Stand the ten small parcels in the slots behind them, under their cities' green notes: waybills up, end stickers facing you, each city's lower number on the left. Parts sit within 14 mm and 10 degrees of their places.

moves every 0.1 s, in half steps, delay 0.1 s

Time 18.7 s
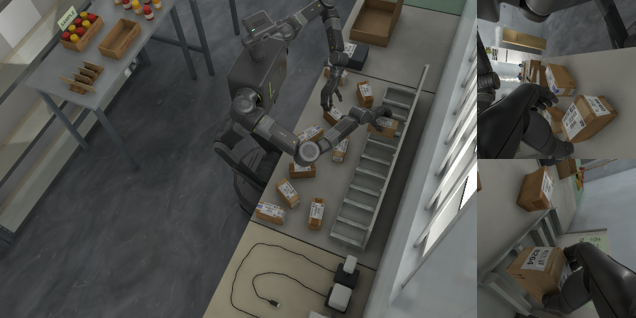C559 R615940542552582475543500590052t516512624i521579625m504579625r488578622l473575609e519895484 L559941579531583453583500556076t515499625i521408626m504407625r488407622l473410609e556875684

R505506496499502498500
hold
R497498499
hold
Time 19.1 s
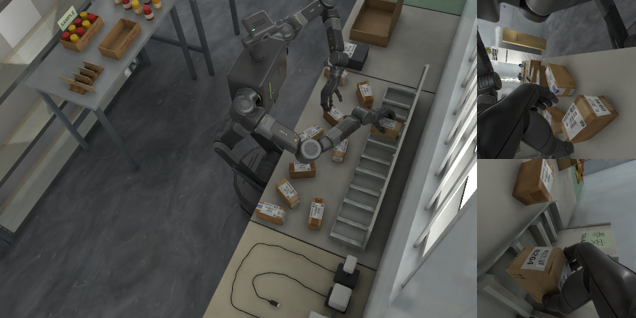C559 R616941541552581475544500590052t516512624i521579625m504579625r488578622l473575609e519895485 L559941579531583453583500556076t515499625i521408626m504407625r488407622l473410609e556875684

R501508497 L500510496
R507524491500496500500 L505528487
R510542487 L507546480
R506550489t498514499m500496499e499514513 L508558477e526524469
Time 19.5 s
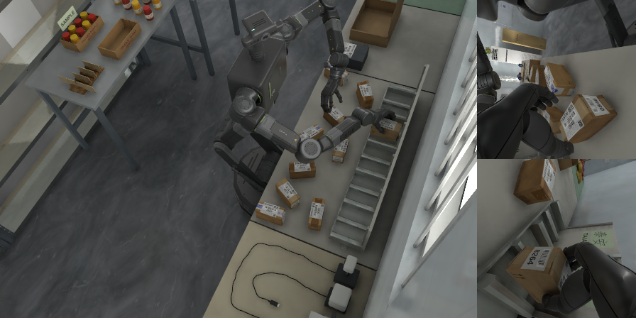C559 R617945540553581475542500591052t516512624i521579625m504579625r488578622l473575609e519897487 L560945577531583453583500556076t515499625i521408626m504407625r488407622l473410609e559878681

R500550496t499507500i500496500m500498500r500499500e499514513 L505560482499500498500t500496500i500504500m500505500r500505500l499504500
R497536499t501500500i500500501m500500501r500499500 L500552491l499504500
R496522502t501499500i500501500m500501500r500501500l500501500 L497534499i500504500m500505500r500505500l499503500
R496508502t500499500i500502500m500502500r500502500l500502500 L496514500t500497500i500504500m500505500r500505500l499499499
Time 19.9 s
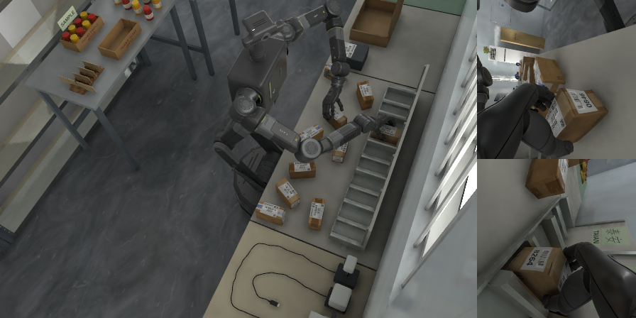C559 R618954539552582476542500591054t516510624i521580626m504579626r488579622l473575609e519900489 L562957574532582453583500556069t515496625i521412626m504412625r488412622l473416611e562882677

R496500500t500499499i500502499m500503499r500503500l500503500 Lt500497500i500504500m500505500r500505500l499497498
Rt500498500i500503500m500503500r500504500l500504500 L497498499t500496500i500504500m500505500r500505500
R498498496t500495500i500506500m500507500r500508500l500510500 Lt500496500i500504500m500505500r500505500l499492498
R498498496t500497500l500512500 Lt500496500i500504500m500505500r500505500
